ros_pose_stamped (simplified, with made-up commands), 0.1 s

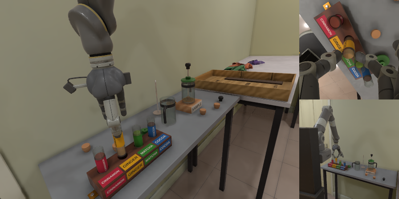R 571 48 158, -1 0 -100, 75 -66 -1, 24, tips 0 -26 176, 30 95 176, 0 21 178, -30 96 176. Base. Camera 250 297 382, 56 -75 -36, -82 -56 -10
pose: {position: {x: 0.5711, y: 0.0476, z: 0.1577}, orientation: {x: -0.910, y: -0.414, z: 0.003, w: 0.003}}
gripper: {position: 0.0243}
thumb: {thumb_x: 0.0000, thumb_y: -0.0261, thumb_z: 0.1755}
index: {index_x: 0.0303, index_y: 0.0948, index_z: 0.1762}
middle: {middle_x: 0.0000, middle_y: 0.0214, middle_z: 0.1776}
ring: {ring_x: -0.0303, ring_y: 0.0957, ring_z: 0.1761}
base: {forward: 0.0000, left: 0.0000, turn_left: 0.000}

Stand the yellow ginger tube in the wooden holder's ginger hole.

pose: {position: {x: 0.5716, y: 0.0468, z: 0.1526}, orientation: {x: -0.910, y: -0.414, z: 0.005, w: 0.004}}
gripper: {position: 0.0093}
thumb: {thumb_x: 0.0000, thumb_y: -0.0156, thumb_z: 0.1725}
index: {index_x: 0.0303, index_y: 0.0949, index_z: 0.1761}
middle: {middle_x: 0.0000, middle_y: 0.0046, middle_z: 0.1711}
ring: {ring_x: -0.0303, ring_y: 0.0960, ring_z: 0.1755}
